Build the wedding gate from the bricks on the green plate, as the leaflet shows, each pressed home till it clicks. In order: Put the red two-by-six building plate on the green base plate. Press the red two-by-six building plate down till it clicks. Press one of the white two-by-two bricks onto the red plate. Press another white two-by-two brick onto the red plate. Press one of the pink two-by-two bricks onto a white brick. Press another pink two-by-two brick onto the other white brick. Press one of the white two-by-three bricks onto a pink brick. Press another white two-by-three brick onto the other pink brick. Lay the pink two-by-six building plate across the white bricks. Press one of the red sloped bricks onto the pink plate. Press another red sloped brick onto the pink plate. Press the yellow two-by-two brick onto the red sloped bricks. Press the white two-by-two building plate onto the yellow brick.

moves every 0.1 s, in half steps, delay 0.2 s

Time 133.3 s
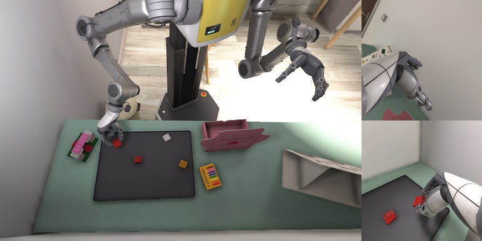C563 R434712329525586457412501452014t515530634i517571635m507549568r489547560e404660442 L597626348447520418417510555103t509510633i525388635m506387635r489387631e599702434

R438490499500540500500t505534486e510524483
R440490498501542502500t505534486e510526478
R439490496501542502500t505534487e510526474
R439492496501540502500t505534487e512526468
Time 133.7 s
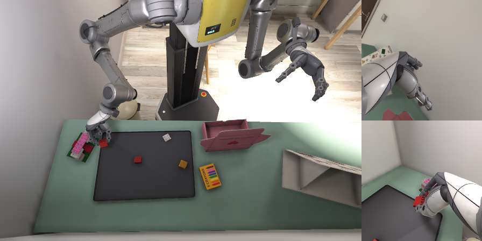C563 R420710328512587451402502478014t515530634i517571635m507549568r489547560e406665441 L597626348447520418417510555103t509510633i525388635m506387635r489387631e599702434

R439492496501540502500t505534487e511526467
R442494497501540502500t505534487e512526464
R446498496500540500500t505534487e512524462
R451502498500534500500t505534487
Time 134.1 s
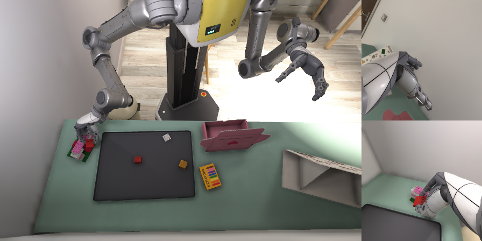C563 R407709327498587450400501506014t515530634i517571635m507548568r489547560e409670435 L597626348447520417417510555103t509510633i525388635m506387635r489387631e599702434

R460506498501528502500t505534487
R473512499501520502500t505534487
R485514500498512501500t505534487
R495510502t505534487
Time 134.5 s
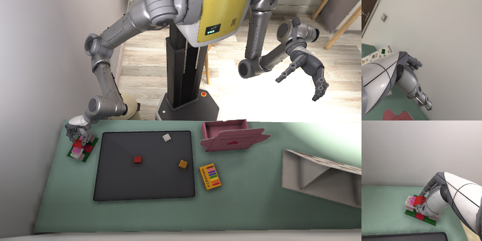C563 R396709326486587452405501530014t515530634i517571635m507548568r489547560e411674429 L597626348447520418417510555103t509510633i525388635m506387635r489387631e599702434

Rt505534487
R501498502501500502500t505534487
Rt506534487
Rt506534487
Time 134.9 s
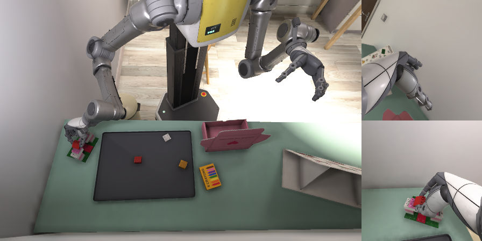C563 R394712326484587453406501535014t515530634i517571635m507548568r489547560e412676427 L597626348447520417417510555103t509510633i525388635m506387635r489387631e599702434

Rt506534487
R501500502500502496500t506534487
R501502502499504494500t506534487
R501504502500504496500
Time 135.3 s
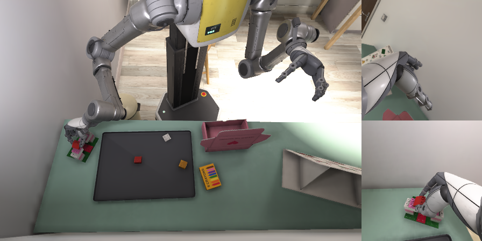C563 R394712326483587453406500535014t515530634i517571635m507548568r489547560e412676427 L597626348447520417417510555103t509510633i525388635m506387635r489387631e599702434

R501506502
hold
hold
hold
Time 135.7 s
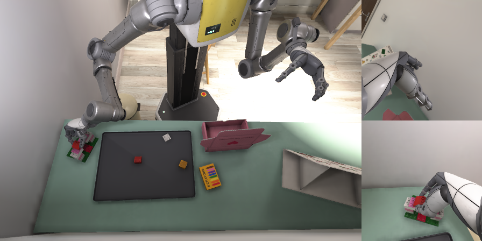C563 R394713326484587454407503537014t515530634i517571635m507548568r489547560e413676426 L597626348447520417417510555103t509510633i525388635m506387635r489387631e599702434

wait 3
R500498504
R500492504
hold
R501496502499500498500
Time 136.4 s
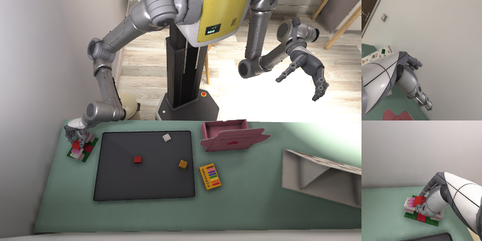C563 R394713326484587454407503537014t515530634i517571635m507548568r489547560e413677426 L597626348447520417417510555103t509510633i525388635m506387635r489387631e599702434

R501502502e497496497
R501504502
hold
hold
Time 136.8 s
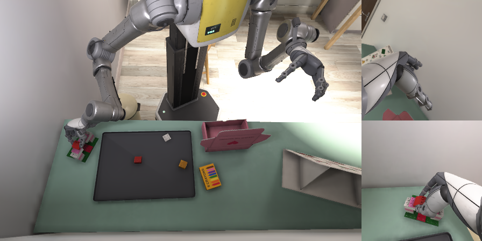C563 R394713326485587454407504537014t515530634i517571635m507548568r489547560e413676426 L597626348447520417417510555103t509510633i525388635m506387635r489387631e599702434

hold
R499494503
R499488503
R501484502
R502484504
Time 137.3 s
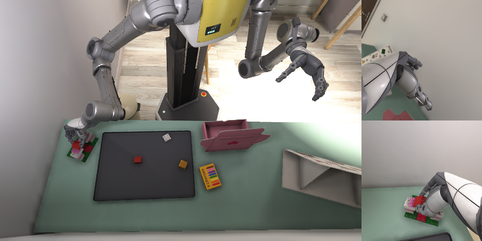C563 R394712326485587454407504537014t515530634i517571635m507548568r489547560e412676426 L597626348447520417417510555103t509510633i525388635m506387635r489387631e599702434

R502488504
hold
hold
hold
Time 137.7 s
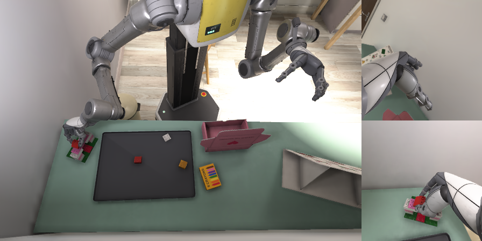C563 R394710326485587454407504537014t515530634i517571635m507548568r489547560e412675426 L597626349447520417417510555103t509510633i525388635m506387635r489387631e599702434

R500502500501500502500
R500508500501498502500
R500512500
R499512503
hold
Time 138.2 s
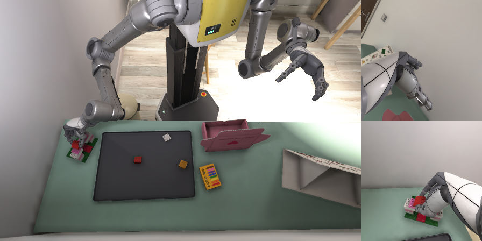C563 R394712326485588454407503536014t515530634i517571635m507548568r489547560e412676426 L597626348447520417417510555103t509510633i525388635m506387635r489387631e599702434

R502502504
hold
hold
R501506502
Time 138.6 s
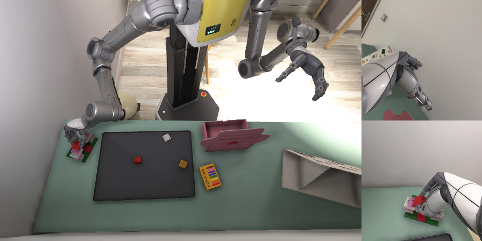C563 R394713326485587454407503536014t515530634i518571635m507548568r489547560e413676426 L597626349447520417417510555103t509510633i525388635m506387635r489387631e599702434

R501512502
R501516502
R502520504e500502500
R499522503
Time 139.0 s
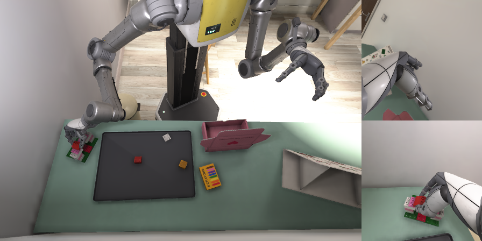C563 R394713326485587454407503536014t515530634i518571635m507548568r489547560e413676426 L597626349447520417417510555103t509510633i525388635m506387635r489387631e599702434

R499524503
Rt503533487i504467486
Rt503533487
Rt504533487
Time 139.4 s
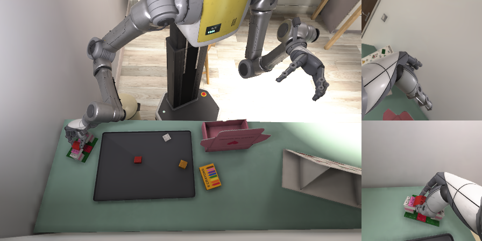C563 R394714326484587453407502536014t515530634i518571635m507548568r489547560e413676426 L598626349447520417417510555103t509510633i525388635m506387635r489387631e599702434

Rt503533487
R501518502502500499500t503526492i502475491
R501510502t501509498i500491498
R501500502t500499500i499500500
R501498502i500501500
R501496502t500499500
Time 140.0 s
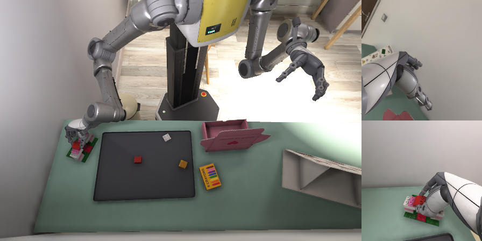C563 R394714326484587453407502537015t515529634i519572635m507548568r489547560e413677426 L598626349447520417417510555103t509510633i525388635m506387635r489387631e599702434

Ri501500500
R502492504t500498500i501502500
R502484504t499493500i500507500m500499504r500498503
R505474502500498500500t499491500i498510500m500499506r500497507
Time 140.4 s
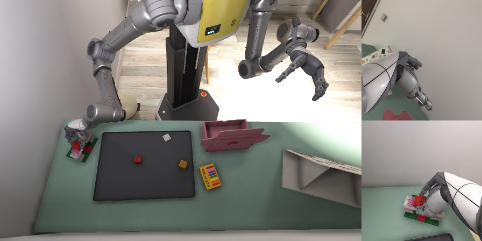C563 R394714326484587454407503536018t515527634i519573636m507548568r489547560e413677426 L597626348447520417417510555103t509510633i525388635m506387635r489387631e599702434

R522460499498494501500t499494500i497507500m500500506r500497507e490486498
R540452496496488502500i498502500m500500507r500498507e490486498
R568468492493480503500i499499500m500500506e497498499
R592498490493476503500m500499505r500500503e509512500
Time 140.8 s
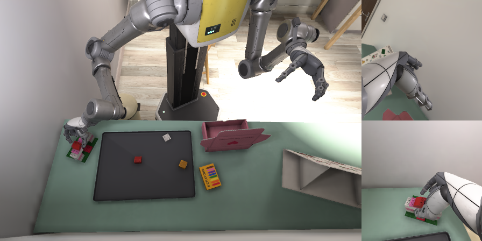C563 R396708325485587453406502534030t514520634i517582636m507548574r489544567e412675426 L597626348447520417417510555103t509510633i525388635m506387635r489387631e599702434

R603522490493474503500e517520499
R602532488492474501500r500500501e521524497
R601538486494476501500m500500501e525528491
R601538486497478499500e527530482
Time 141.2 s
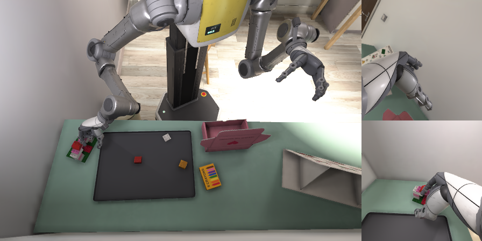C563 R415708323491584447402501518029t513519634i517581636m507547579r489543571e413676426 L597626348447520417417510555103t509510633i525388635m506387635r489387631e599702434

R603532485500484500500e533536470
R604528487500488500500e539540461
R603524485502492499500e547542453
R599522487504494500500e551542451
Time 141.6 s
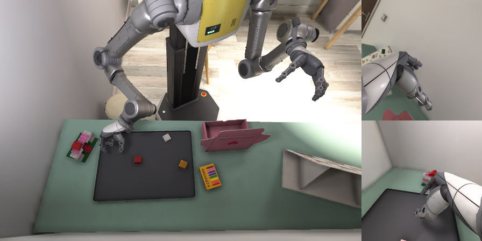C563 R436716319498583445400500505029t513519634i517581636m507547580r489543571e419683422 L597626348447520417417510555103t509510633i525388635m506387635r489387631e599702434

R583518490e548536455
R565518493502498499500
R540518496502498499500
R523516498e528518499
